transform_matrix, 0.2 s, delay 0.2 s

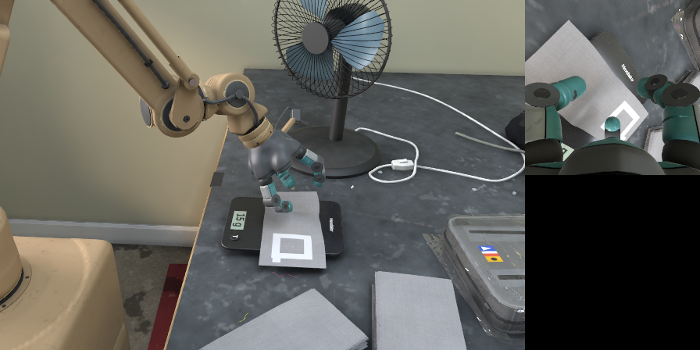R 280 -495 86, 2 -56 -83, -91 -35 22, 65, tips 0 -44 120, 36 21 119, -37 21 119. Camera -526 -478 583, 86 5 -51, 6 -100 1
matrix: 0.413 -0.910 0.016 0.280 -0.750 -0.351 -0.560 -0.495 0.516 0.219 -0.828 0.086; gripper: 0.065; thumb: 0.000 -0.044 0.120; index: 0.036 0.021 0.119; middle: -0.037 0.021 0.119

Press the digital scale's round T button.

matrix: 0.217 -0.968 0.124 0.245 -0.805 -0.249 -0.539 -0.433 0.553 0.017 -0.833 0.093; thumb: 0.000 -0.043 0.119; index: 0.037 0.021 0.119
